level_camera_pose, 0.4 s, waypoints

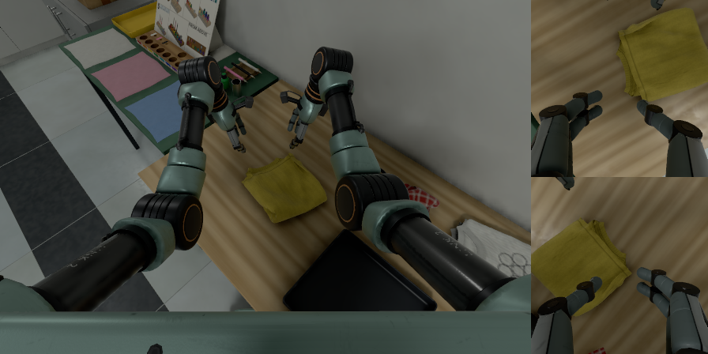R 84 566 504, -27 96 -2, 11 6 99, 48, tips 0 -33 146, 12 32 147, -12 32 147. L -73 567 489, 29 96 4, 18 -2 -98, 47, tips 0 33 145, 12 -32 147, -12 -32 146. Base. Head 0 57. Camera 1498, 0 84 54, 100 0 0
R521642376473596498511506599048t500500500i500500500m500500500 L482642372529596504518498402047t500500500i500500500m500500500 B500500500 E500500

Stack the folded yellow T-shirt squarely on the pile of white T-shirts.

R518641377478597501503500600056t500496500i500504500m500504500 L482641378523597500498500400056t500504500i500496500m500496500
